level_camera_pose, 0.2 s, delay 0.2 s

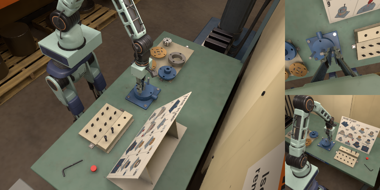R 27 823 702, 1 100 0, -53 0 -85, 10. Base. Camera 924, 3 78 62, 100 -4 0
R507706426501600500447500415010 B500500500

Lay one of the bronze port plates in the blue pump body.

R507706426501600500447500415025
